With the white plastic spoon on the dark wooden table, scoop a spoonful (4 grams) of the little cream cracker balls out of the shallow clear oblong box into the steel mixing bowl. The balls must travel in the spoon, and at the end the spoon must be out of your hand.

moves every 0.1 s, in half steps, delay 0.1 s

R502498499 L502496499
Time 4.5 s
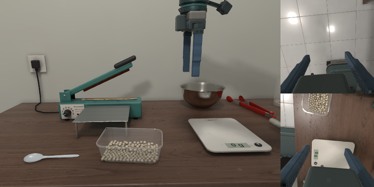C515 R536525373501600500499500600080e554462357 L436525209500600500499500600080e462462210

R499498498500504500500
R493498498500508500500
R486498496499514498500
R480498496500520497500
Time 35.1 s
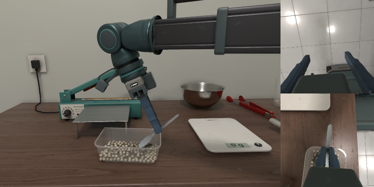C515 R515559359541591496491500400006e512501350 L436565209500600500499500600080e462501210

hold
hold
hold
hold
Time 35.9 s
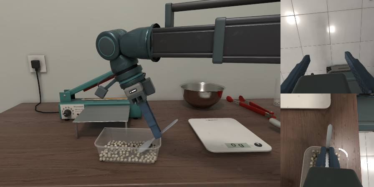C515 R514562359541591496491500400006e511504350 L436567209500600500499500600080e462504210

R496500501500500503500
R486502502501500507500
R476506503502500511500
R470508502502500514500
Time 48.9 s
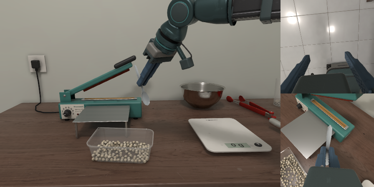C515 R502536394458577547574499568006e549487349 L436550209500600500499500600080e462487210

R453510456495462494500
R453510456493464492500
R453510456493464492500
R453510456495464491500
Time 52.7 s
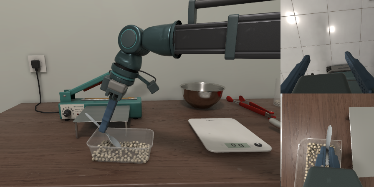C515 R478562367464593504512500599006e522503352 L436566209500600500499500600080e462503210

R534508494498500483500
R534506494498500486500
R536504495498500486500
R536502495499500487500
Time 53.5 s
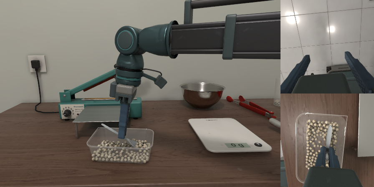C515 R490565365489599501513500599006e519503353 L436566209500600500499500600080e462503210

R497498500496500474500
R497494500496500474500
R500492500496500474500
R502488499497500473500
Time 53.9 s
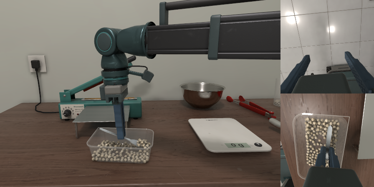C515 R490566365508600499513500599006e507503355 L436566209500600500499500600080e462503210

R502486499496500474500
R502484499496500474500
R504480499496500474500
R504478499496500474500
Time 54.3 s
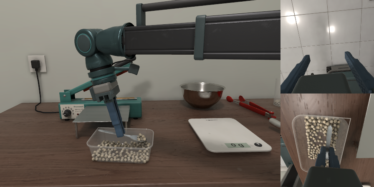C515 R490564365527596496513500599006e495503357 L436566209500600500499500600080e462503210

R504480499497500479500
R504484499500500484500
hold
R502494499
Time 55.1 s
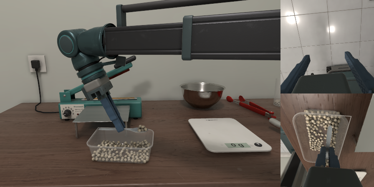C515 R490560365542590495513500599006e486503358 L436566209500600500499500600080e462503210

hold
R504496499
hold
hold
hold
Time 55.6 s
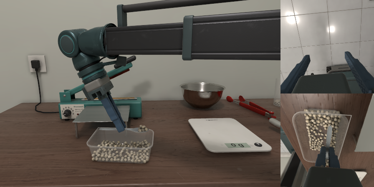C515 R491560365542590495513500599006e487503358 L436566209500600500499500600080e462503210

R500490500 L500492500
R500478500e496482501 L502478499e498482501
R502462499e497466500 L502462499e500466500
R502448499e496458501 L503448500e500458500
R502442499e491454502 L502442499e500454500
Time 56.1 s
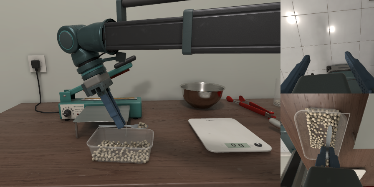C515 R491556365542590495513500599006e487499358 L436562209500600500499500600080e462499210

R503442500e493454501 L502442499e500454500
R503450500e500456500 L502450499e500456500
R502466499e501468502 L503464500e500468500
hold
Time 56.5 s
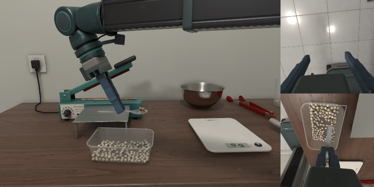C515 R491546365543590495513500599006e486489358 L436552209500600500499500600080e462489210

L500498500
hold
hold
R503496500
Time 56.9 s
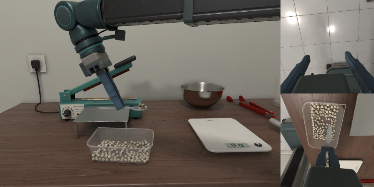C515 R491545365542590495513500599006e487488358 L436551209500600500499500600080e462488210

R505496503
R512496508502498499500
R522496516
R530496522504500499500
R539496529507500499500
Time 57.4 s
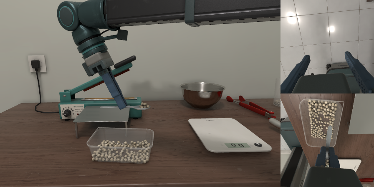C515 R493545367543590496512499599006e489488359 L436551209500600500499500600080e462488210

R549496537509498498500
R558496542506498498500
R568494550504498499500
R572494554503498497500
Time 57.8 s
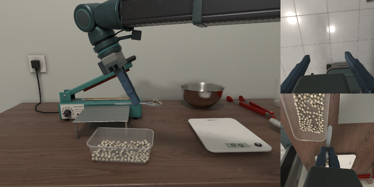C515 R502545375544590500511494599006e497488363 L436551209500600500499500600080e462488210

R577494554503498497500
R578494552503498497500
R578492552503498497500
R576492553502496496500
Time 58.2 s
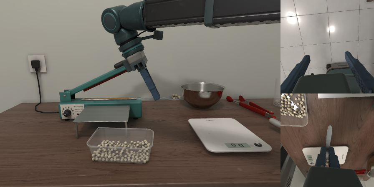C515 R518544386545589502510493599006e510488371 L436551209500600500499500600080e462488210

R575494554
R570494558500498497500
R565494565502498499500
R557496570502498499500
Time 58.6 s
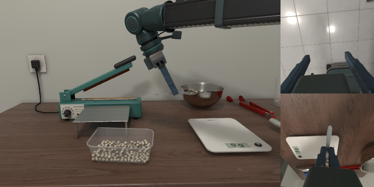C515 R533544398547588503508492599006e523488380 L436551209500600500499500600080e462488210

R550496575500498500500
R546496579500498500500
R540496582
R537496582
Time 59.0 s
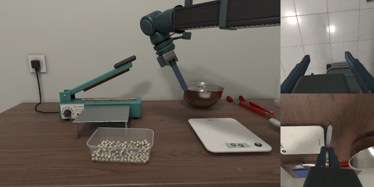C515 R544543415547588503507493599006e532488394 L436551209500600500499500600080e462488210

R536498583498498501500
R533498583
R532498584
R533498583500500503500
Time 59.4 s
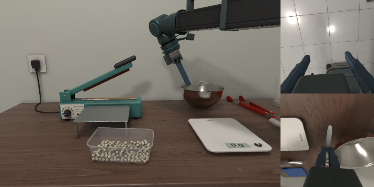C515 R551544433546589503506494600006e537488411 L436551209500600500499500600080e462488210

R533500583498500504500
R531504577499500508500
R527512567499500517500
R525518553497500527500
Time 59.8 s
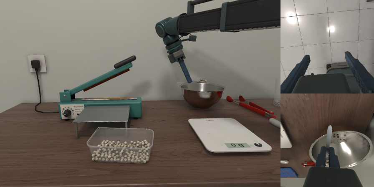C515 R557545450543590502507495600006e543488428 L436551209500600500499500600080e462488210

R519520537498500534500
R516518524499500538500
R513512515499500538500
R512506508502500538500
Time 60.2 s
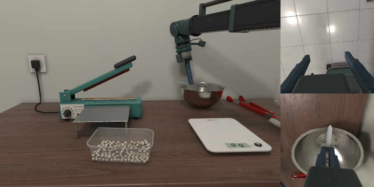C515 R561549459521598500507499600006e558488437 L436551209500600500499500600080e462488210

R511500504502500538500
R511494498503500540500
R511490498505500539500
R514484498505500539500
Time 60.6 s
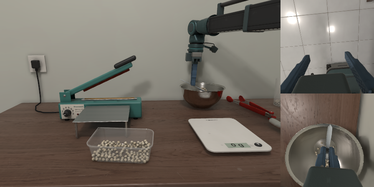C515 R563551461493600500507501600006e575488437 L436551209500600500499500600080e462488210

R517478498505500539500
R519472497503500540500
R516466497503500540500
R519462497503500537500
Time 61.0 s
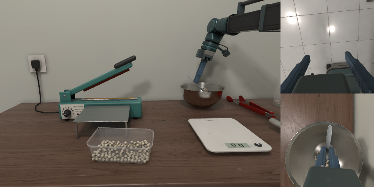C515 R566547461466594503507500600006e593488435 L436551209500600500499500600080e462488210

R519456497503500537500
R520450496503500540500
R521446497503500540500
R519448497504500534500
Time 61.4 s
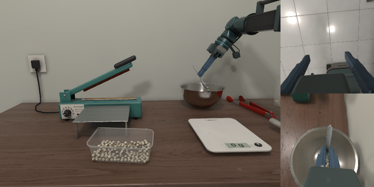C515 R570538460441581505507500600006e609488433 L436551209500600500499500600080e462488210

R516458497503500527500
R511470498502500517500
hold
hold
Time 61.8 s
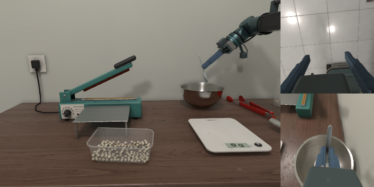C515 R573530460426567506507500600006e619488432 L436550209500600500499500600080e462488210

R500496497
hold
hold
hold
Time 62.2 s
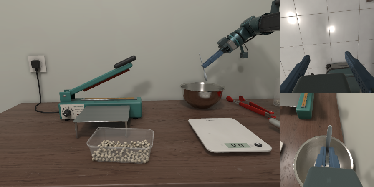C515 R573530460426567506507500600006e619488432 L436550209500600500499500600080e462488210

hold
R492496488
R482496476
R470496463500500500500
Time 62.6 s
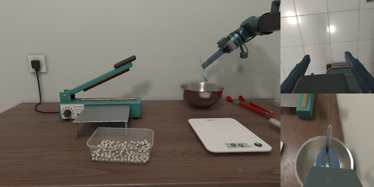C515 R572530459426567506507500600006e619488431 L436550209500600500499500600080e462488210

R461496452
R447498440
R439498428
R434498422500498500500
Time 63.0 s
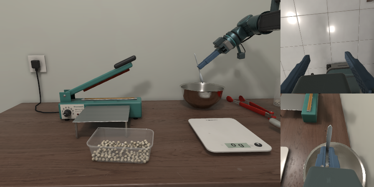C515 R564530450426567506507500600006e612488422 L436550209500600500499500600080e462488210

R434496422
R433498423
R434498425
R434500425499500498500
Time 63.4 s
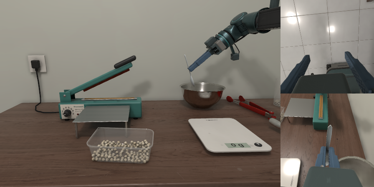C515 R549530434426567505507500600006e600488406 L436551209500600500499500600080e462488210

R434502425
R431502425500502497500
R431504425499502496500
R433506423499500496500
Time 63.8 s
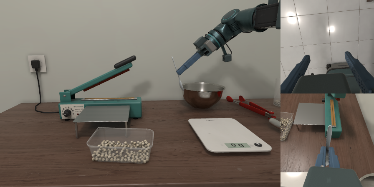C515 R535531418428569505507500600006e588488391 L436551209500600500499500600080e462488210

R432508426499500493500
R432510426499500493500
R432510426499500493500
R432510426501500492500
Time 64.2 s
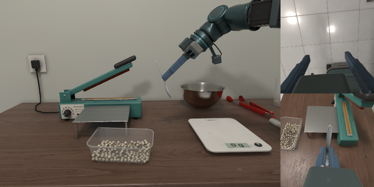C515 R520533402432573505508500600006e575488377 L436551209500600500499500600080e462488210

R431512428499500490500
R431512428499500490500
R431512428498500489500
R432514429498500489500
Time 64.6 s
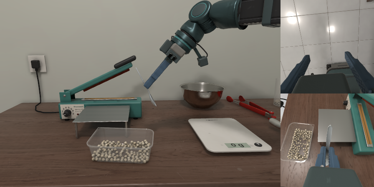C515 R505537387437578505508500600006e561488365 L436551209500600500499500600080e462488210

R432514429498502489500
R432514429498502489500
R432514429497500487500
R440512438498500489500
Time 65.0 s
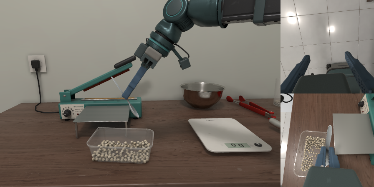C515 R490540371445583505510500600006e545488353 L436551209500600500499500600080e462488210

R451510450499500490500
R464506462499500493500
R476504473499500496500
R488500484
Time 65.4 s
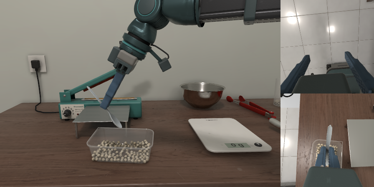C515 R479543361452588505510500600006e531488346 L436551209500600500499500600080e462488210

R498498494500500500500
hold
hold
R503502500 L502502499
R503514500e498518501 L502514499e500518500
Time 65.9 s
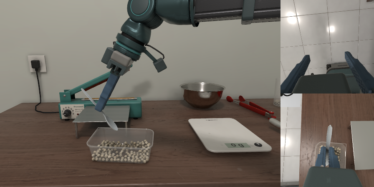C515 R478543358453588505510500599006e529488344 L436551209500600500499500600080e462488210

R501532502e497534503 L502532499e500534500
R500546500e494544502 L503544500e500544500
R502552499e493546501 L503552500e500546500
R502550499e494546502 L502550499e500546500
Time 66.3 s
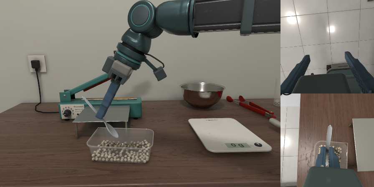C515 R478550359453588505510500599006e529494344 L436557209500600500499500600080e462494210

R503542500e500544500 L500544500e500544500
R503528500e503534500 L500530500e500534500
L503510500
hold
